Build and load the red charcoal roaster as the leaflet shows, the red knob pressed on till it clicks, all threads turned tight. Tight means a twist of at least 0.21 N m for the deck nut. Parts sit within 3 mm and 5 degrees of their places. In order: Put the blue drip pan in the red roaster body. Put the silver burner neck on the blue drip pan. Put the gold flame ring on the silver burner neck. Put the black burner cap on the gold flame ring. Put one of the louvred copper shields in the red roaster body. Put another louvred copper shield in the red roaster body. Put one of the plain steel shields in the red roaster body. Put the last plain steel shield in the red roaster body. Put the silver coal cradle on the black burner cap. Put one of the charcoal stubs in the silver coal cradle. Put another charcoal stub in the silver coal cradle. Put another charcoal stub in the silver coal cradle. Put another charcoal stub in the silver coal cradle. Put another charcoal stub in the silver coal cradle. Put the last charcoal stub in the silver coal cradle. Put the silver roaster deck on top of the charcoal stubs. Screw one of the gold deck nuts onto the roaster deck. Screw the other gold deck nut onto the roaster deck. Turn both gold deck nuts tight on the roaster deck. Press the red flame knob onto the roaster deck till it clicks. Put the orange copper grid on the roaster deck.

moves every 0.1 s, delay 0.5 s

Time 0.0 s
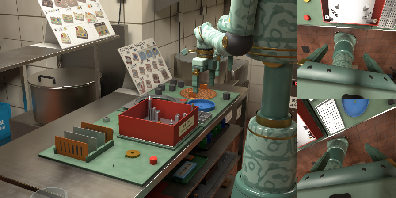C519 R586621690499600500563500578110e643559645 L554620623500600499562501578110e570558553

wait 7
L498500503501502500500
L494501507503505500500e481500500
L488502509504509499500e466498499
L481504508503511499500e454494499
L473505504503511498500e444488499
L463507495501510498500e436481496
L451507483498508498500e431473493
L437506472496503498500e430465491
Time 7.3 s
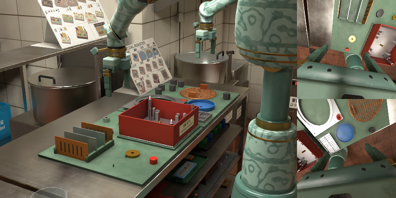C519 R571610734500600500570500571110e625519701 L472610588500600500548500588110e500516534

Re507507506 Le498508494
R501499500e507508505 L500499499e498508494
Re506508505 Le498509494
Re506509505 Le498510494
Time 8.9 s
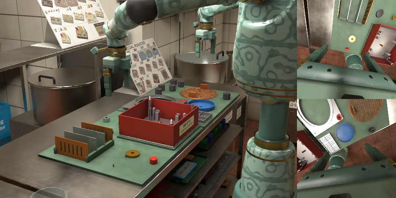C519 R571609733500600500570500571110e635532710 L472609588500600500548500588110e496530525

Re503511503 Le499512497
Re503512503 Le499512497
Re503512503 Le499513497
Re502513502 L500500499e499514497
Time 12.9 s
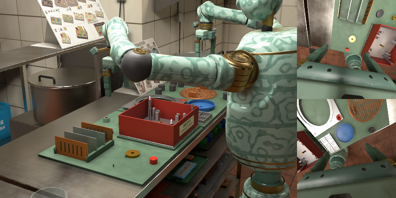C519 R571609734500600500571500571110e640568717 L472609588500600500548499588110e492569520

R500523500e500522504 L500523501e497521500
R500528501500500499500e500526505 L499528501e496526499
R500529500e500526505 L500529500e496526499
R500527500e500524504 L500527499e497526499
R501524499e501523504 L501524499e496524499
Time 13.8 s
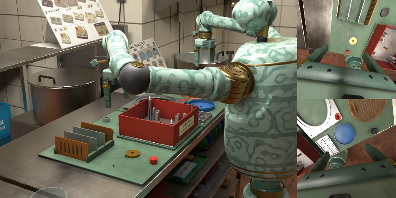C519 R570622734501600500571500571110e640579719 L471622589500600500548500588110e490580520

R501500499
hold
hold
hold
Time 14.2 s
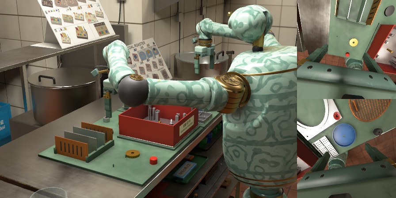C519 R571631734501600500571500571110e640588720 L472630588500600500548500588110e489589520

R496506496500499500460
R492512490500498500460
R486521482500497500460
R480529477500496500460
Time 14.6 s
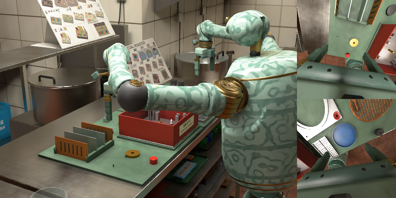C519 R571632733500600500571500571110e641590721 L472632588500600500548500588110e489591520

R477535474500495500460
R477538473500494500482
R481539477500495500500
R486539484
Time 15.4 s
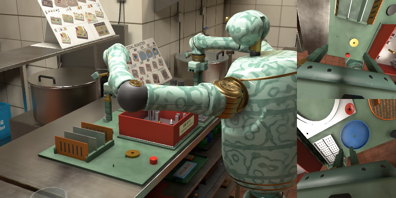C519 R560648722501600500565499576019e632597722 L472632588500600500548500588110e489591520

R500506500
R501501500
hold
hold
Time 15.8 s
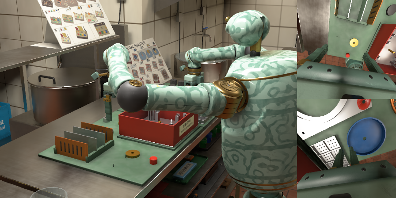C519 R556663717500600500563500578019e628603722 L472632588500600500548500588110e489591520

hold
hold
R501507503
R502514506
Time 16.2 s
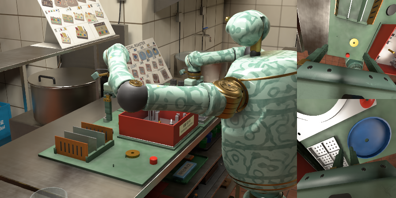C519 R556666717500600500562500578019e628605722 L472632588500600500548500588110e489591520

R502519505
R501519502
R501517499
R501512500
hold
R500501500
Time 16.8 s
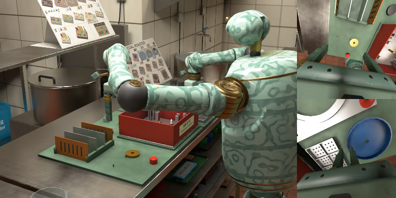C519 R556669718500600500563500578019e628607722 L472632588500600500548500588110e489592520

hold
hold
R501500499500500500481
hold
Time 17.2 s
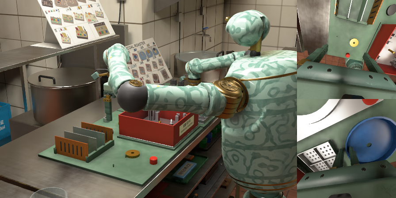C519 R557676719500600500563500578019e628610721 L472632588500600500548500588110e489592520

hold
R500499500
hold
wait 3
R500498500
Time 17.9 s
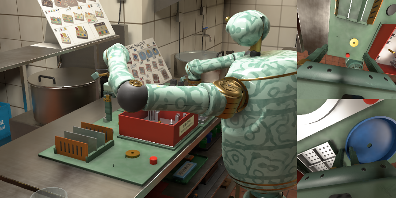C519 R557677719500600500563500578019e628611721 L472632588500600500548500588110e489592520

R500489500
R500476499
R498460494500498500500
R495449487500495500500
R488447475500491500500
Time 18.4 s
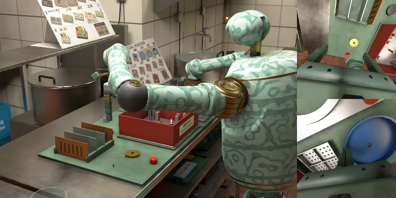C519 R557677719500600500563500578001e628611721 L472632588500600500548500588110e489592520

R483453463501487499500
R478465453501483499500
R475477446500480500500
R474487442500479500500
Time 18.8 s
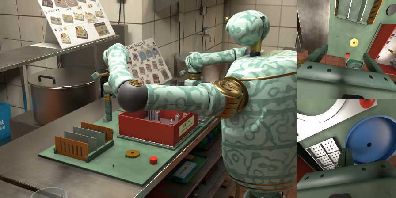C519 R556665717500600500561501579001e628606722 L472632588500600500548500588110e489592520

R474491441500479500500
R474492441500479500500
R474493441500479500500
R474494441500479500500
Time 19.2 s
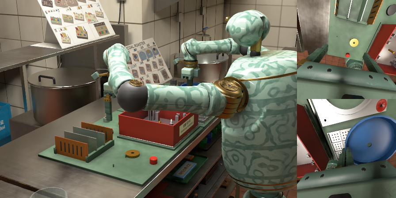C519 R548648702500600500544500590001e620596720 L472632588500600500548500588110e489591520

R473494441500479500500
R473495441500479500500e457501465
R474499442500480500500e459506462
R476509447500481501500
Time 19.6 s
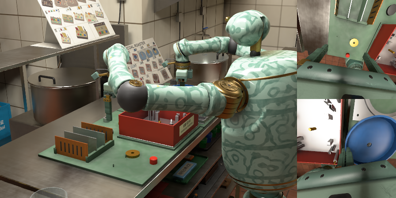C519 R537645677500600500515500599001e602592714 L472632588500600500548500588110e489592520

R479519454500484501500
R486528468500489501500
R492530482500494501500
R497525494500497501500
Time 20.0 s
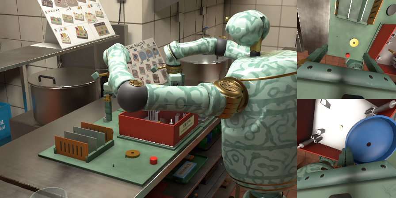C519 R526643653501600500485500599001e583591701 L472632588500600500548500588110e489592520

R499517499
R500508500
hold
hold
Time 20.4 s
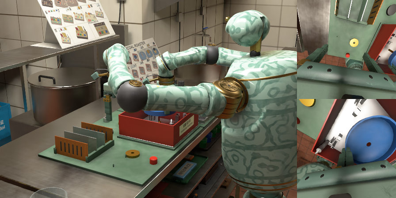C519 R518652636501600500465500594001e570598687 L472632588500600500548500588110e489592520

hold
hold
hold
R501501501
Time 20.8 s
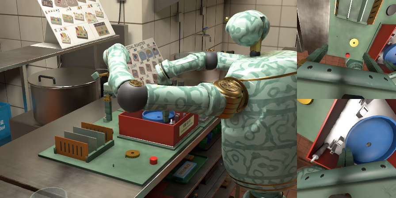C519 R517658635500600500463500593001e569604685 L472632588500600500548500588110e489592520

R502503502501500501500
R503505502
R502504502501500501500
R502504501502500501500
R502504501
R502504500
R501504501
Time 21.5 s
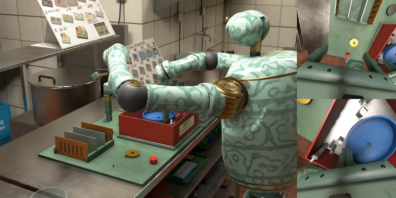C519 R518659636500600500464500593001e570604686 L472632588500600500548500588110e489592520

R500504500
R500504500
R500503499
R501503500
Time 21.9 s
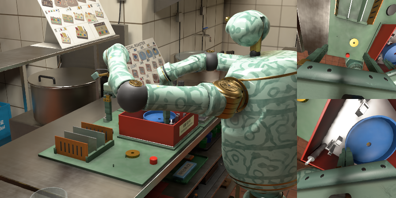C519 R518661636499600502464498593001e570605687 L472632588500600500548500588110e489592520

R501503500
R501502500
R500501500
hold
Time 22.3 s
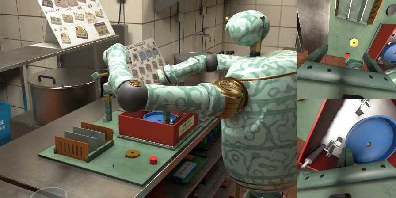C519 R518663636499600502463498593001e570607687 L472632588500600500548500588110e489592520

hold
hold
hold
hold
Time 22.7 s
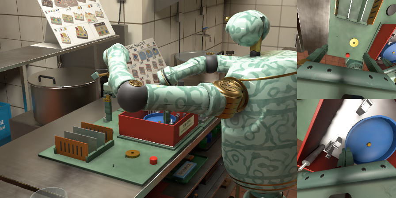C519 R518665636499600502464498593001e570608687 L472632588500600500548500588110e489592520

R501498499
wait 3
R501507500e501510501
R501515500e501515500
R501518500
R500514500
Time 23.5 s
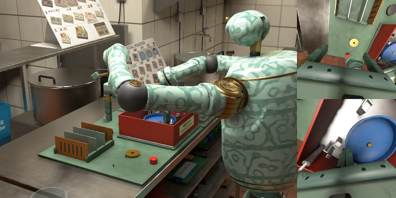C519 R518665636499600502464498593001e570608687 L472632588500600500548500588110e489592520

R501510500
R501507500
hold
hold
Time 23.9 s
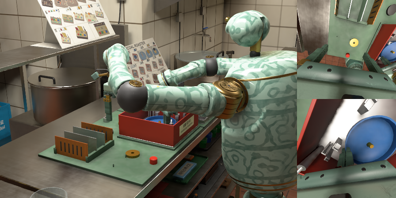C519 R518669636499600502463498593001e570611687 L472632588500600500548500588110e489592520

hold
R500499500
hold
hold
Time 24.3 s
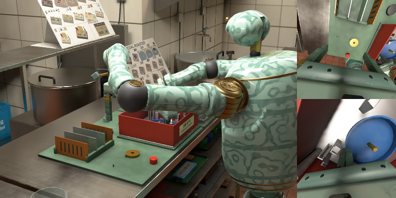C519 R518672636499600502464498593001e570614686 L472632588500600500548500588110e489592520

hold
R501500500500500500524
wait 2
R500499500
hold
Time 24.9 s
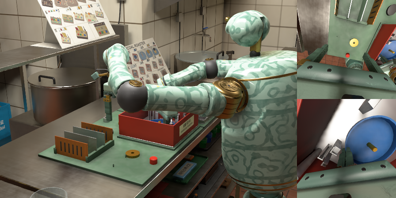C519 R518672636499600502464498593001e570614686 L472632588500600500548500588110e489592520

R501494500
R501487500
R504472503
R507457507
R514450514
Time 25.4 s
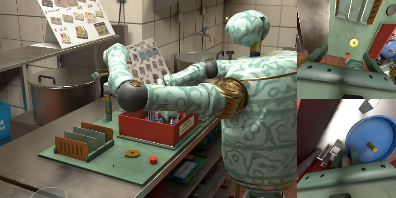C519 R518672636499600502464498593025e570614686 L472632588500600500548500588110e489592520

R523453522
R532462530
R538472537e536484536
R542482541
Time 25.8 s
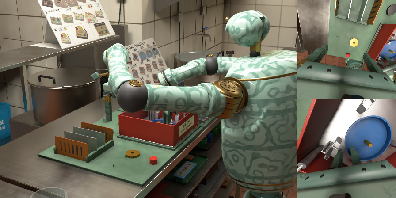C519 R519664637499600502464498593025e571610687 L472632588501600500548500588110e489592520

R544490542
R545493543499500498500
R545494543
R545494543
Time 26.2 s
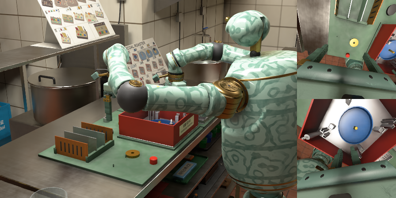C519 R529647647498600502464498593025e578596696 L472632588501600500548500588110e489592520

R545494543e559505521
R545494543
R545495543
R543495541
